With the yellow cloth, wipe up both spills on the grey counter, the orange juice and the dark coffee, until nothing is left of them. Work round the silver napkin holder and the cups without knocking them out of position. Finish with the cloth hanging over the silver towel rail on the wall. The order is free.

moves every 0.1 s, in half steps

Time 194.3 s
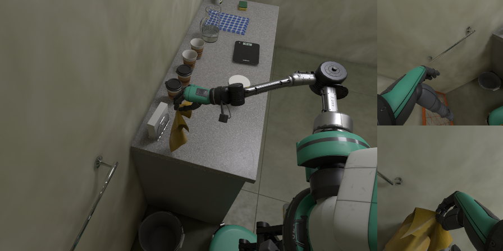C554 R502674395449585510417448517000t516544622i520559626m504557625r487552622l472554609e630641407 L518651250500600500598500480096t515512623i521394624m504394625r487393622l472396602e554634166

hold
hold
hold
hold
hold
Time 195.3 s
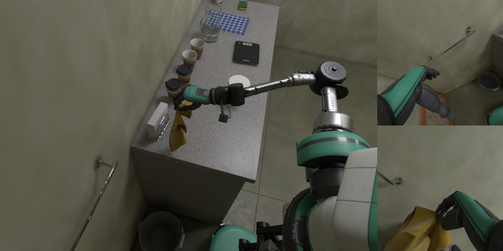C554 R502674395449585510417448517000t516544622i520559626m504557625r487552622l472554609e630641407 L518651250500600500598500480096t515512623i521394624m504394625r487393622l472396602e554634166

hold
hold
hold
hold
hold
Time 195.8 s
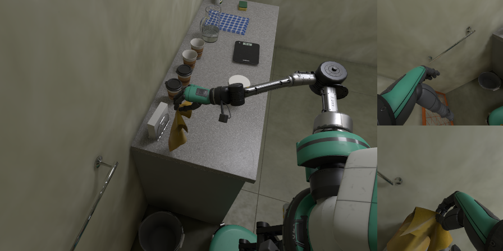C554 R502674395449585510417448517000t516544622i520559626m504557625r487552622l472554609e630641407 L518651250500600500598500480096t515512623i521394624m504394625r487393622l472396602e554634166

hold
hold
hold
hold
hold
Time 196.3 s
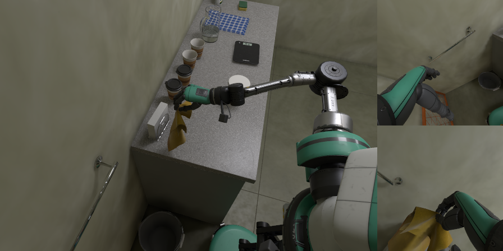C554 R502674395449585510417448517000t516544622i520559626m504557625r487552622l472554609e630641407 L518651250500600500598500480096t515512623i521394624m504394625r487393622l472396602e554634166

hold
hold
hold
hold
hold
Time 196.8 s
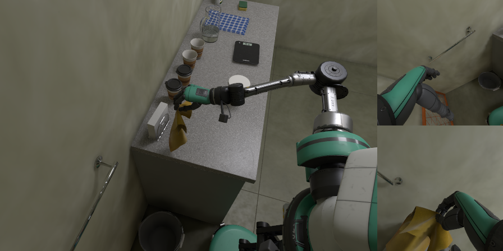C554 R502674395449585510417448517000t516544622i520559626m504557625r487552622l472554609e630641407 L518651250500600500598500480096t515512623i521394624m504394625r487393622l472396602e554634166

hold
hold
hold
hold
hold
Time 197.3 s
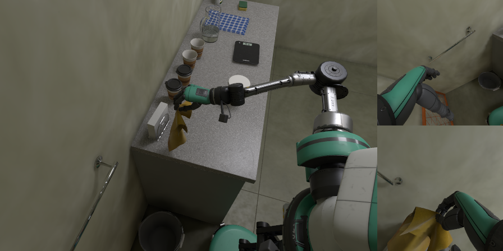C554 R502674395449585510417448517000t516544622i520559626m504557625r487552622l472554609e630641407 L518651250500600500598500480096t515512623i521394624m504394625r487393622l472396602e554634166

hold
hold
hold
hold
hold
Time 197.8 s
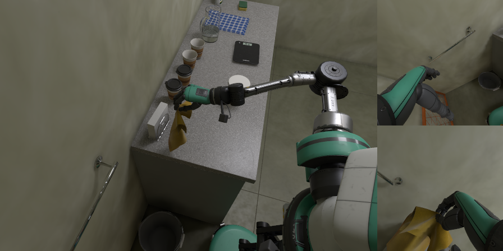C554 R502674395449585510417448517000t516544622i520559626m504557625r487552622l472554609e630641407 L518651250500600500598500480096t515512623i521394624m504394625r487393622l472396602e554634166

hold
hold
hold
hold
hold
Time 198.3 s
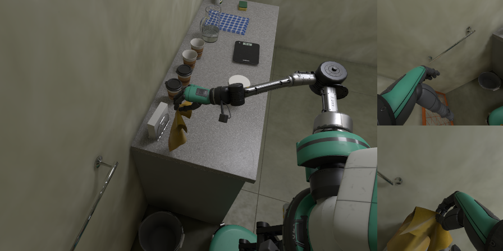C554 R502674395449585510417448517000t516544622i520559626m504557625r487552622l472554609e630641407 L518651250500600500598500480096t515512623i521394624m504394625r487393622l472396602e554634166

hold
hold
R489488481
R478478460500500503500
R465466435502502504500
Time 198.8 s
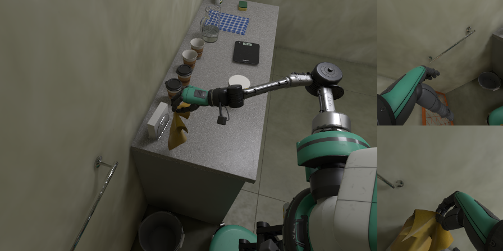C554 R499671390448585510417447517000t516544622i520559626m504557625r487552622l472554609e627643407 L518651250500600500598500480096t515512623i521394624m504394625r487393622l472396602e555634166

R457458418502502507500
R453454410502502507500
R453454410502502507500e396548500
R453452410502502507500e388540491
R453452410504502508500
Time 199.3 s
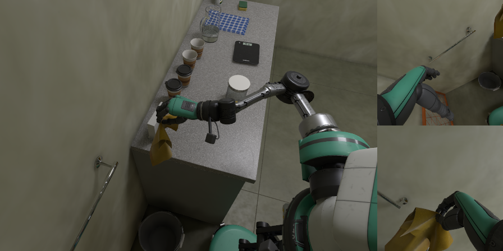C554 R488659368443581513420442518000t516544622i520559626m504557625r487552622l472554609e604655408 L517651250500600500598500480096t515512623i521394624m504394625r487393622l472396602e554634166

R455454412503502510500
R456454410501502508500
R456452410502502507500
R455454409502502507500
R453454410504502508500e400492440
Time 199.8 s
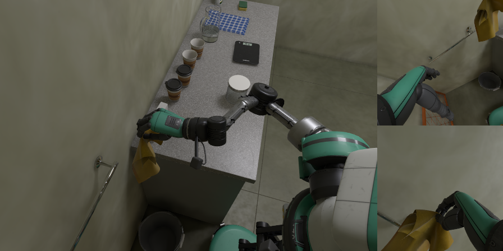C554 R477648345439578515424437518000t516544622i520559626m504557626r487552622l472554609e575660398 L517651250500600500598500480096t515512623i521394624m504394625r487393622l472396602e554634166

R455454412503502510500e408482433
R455452412501502508500e414478428
R455456412502502507500e421476423
R452456415504502508500e431472423
R449458419503502510500e441472423
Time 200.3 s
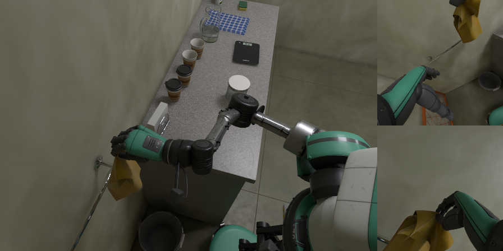C554 R464636323435573518429432518000t516544622i520559626m504557626r487552622l472554609e554654380 L517651250500600500598500480096t515512623i521394624m504394625r487393622l472396602e554634166

R439464432501502511500e453476430
R429472447503502512500
R422484467505500514500
R418492484505500514500
R417502499503500512500
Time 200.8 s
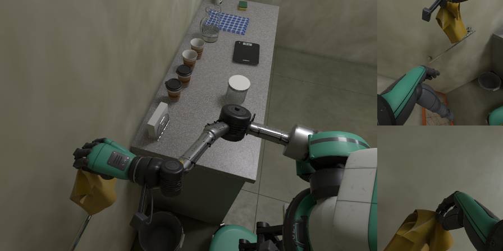C554 R445631313428566521436425517000t516544622i520559626m504558626r487552622l472554609e545650363 L517651250500600500598500480096t515512623i521394624m504394625r487393622l472396602e554634166

R419504506502500514500
R419506510502498514500e489494469
R423508511503498512500
R439504510504498511500
R457506507
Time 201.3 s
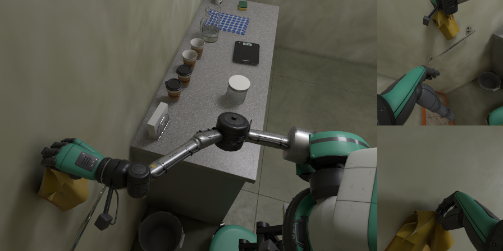C554 R428632314423559522443420515000t516544622i520559626m504558626r487552622l472554609e542649354 L517651250500600500598500480096t515512623i521394624m504394625r487393622l472396602e554634166

R477502507501500506500
hold
hold
R502500501
hold
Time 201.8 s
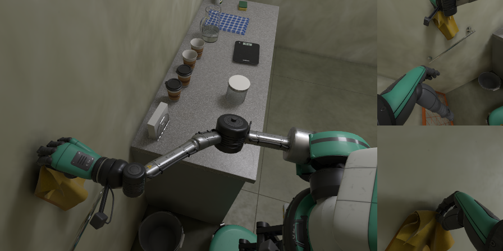C554 R425632315421557523445418515000t516544622i520559626m504558626r487552622l472554609e541649352 L518651250500600500598500480096t515512623i521394624m504394625r487393622l472396602e554634166

hold
hold
hold
hold
hold
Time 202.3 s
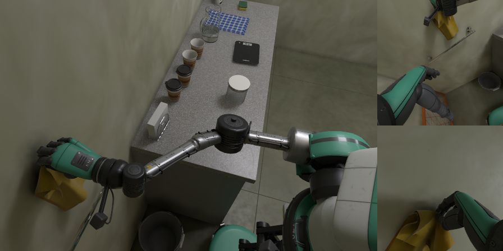C554 R425632314421557522445418515000t516544622i520559626m504558626r487552622l472554609e541649352 L517651250500600500598500480096t515512623i521394624m504394625r487393622l472396602e554634166

hold
hold
R497514500
R497532500
R496552502
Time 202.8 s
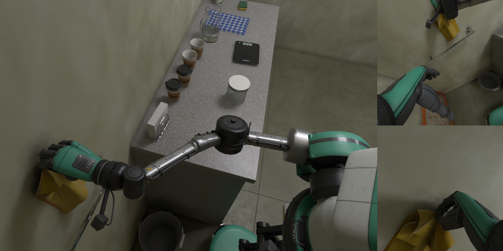C554 R425635314421557523445418515000t516544622i520559626m504558626r487552622l472554609e541650352 L518651250500600500598500480096t515512623i521394624m504394625r487393622l472396602e554634166

R496560502
R496564502
R499562502e504526505
R500560500e505522506
R500562500
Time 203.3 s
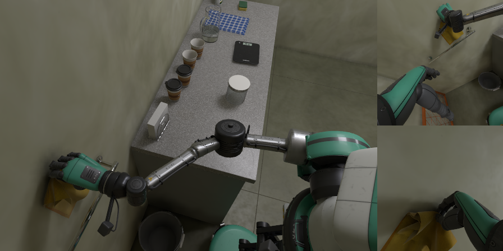C554 R424652315421557523445418515000t516544622i520559626m504558626r487552622l472554609e542657353 L517651250500600500598500480096t515512623i521394624m504394625r487393622l472396602e554634166

R503570500
R503578500498498499500
R503590500
R504596498e508538499
R507602498e509540495
